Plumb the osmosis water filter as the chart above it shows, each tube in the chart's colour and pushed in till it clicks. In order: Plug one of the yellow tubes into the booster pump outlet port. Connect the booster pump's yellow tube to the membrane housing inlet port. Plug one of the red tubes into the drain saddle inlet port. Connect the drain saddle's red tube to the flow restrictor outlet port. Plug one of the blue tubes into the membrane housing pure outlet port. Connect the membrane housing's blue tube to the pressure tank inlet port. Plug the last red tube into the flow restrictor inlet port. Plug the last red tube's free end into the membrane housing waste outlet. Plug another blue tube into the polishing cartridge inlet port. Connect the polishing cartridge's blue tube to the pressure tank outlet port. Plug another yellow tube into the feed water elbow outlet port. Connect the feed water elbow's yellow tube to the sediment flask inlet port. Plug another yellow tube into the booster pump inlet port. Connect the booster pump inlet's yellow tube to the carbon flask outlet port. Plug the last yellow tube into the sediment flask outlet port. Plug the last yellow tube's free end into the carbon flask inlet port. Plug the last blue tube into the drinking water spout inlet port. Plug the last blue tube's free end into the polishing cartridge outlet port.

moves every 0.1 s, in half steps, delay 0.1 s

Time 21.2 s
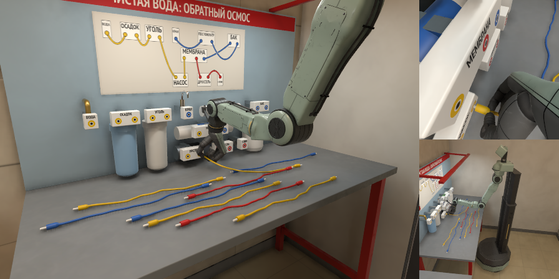C514 R494586516435576507571556542000t522546627i525566629m508552582r487549572e557532424

R482492524t504523486m500500497r500501497
R481492526
R481492526m500501498r500501498
R482490524
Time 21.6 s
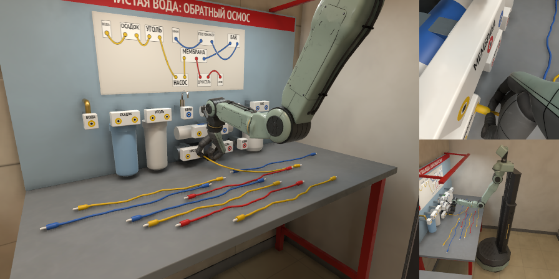C514 R493586518436576507571557542000t521546627i525566629m508552578r487550569e556531426

hold
R489494512
R496496503
R496496503
